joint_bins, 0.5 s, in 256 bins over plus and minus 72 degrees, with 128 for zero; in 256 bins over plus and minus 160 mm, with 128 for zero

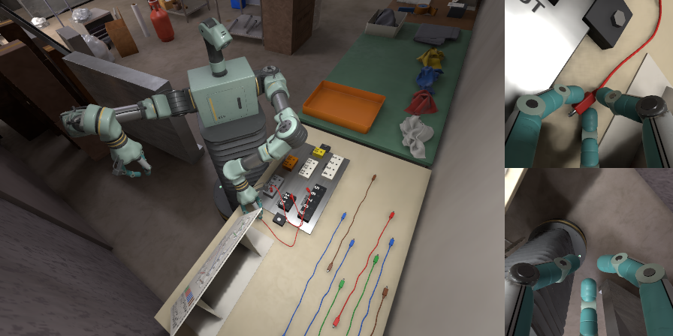R joints 132 67 -99 111 -120 144 -59, 364 -372 330, 0 1 -100, -65 -76 0, 23, tips 0 -20 147, 17 9 146, -17 9 146. L joints 95 -2 -122 101 -150 96 105, 514 -10 17, 54 21 -82, 76 30 58, 17, tips 0 18 147, 16 -6 146, -13 -7 146. Torso joints 341. Base. Camera 943 -56 947, -59 8 -80, 27 96 -10

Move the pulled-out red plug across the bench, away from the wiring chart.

128 128 128 128 128 128 128 41 128 128 128 128 128 128 128 128 128 128 127 128 125 129 128 127 42 128 128 128 128 124 129 126 125 130 128 128 128 128
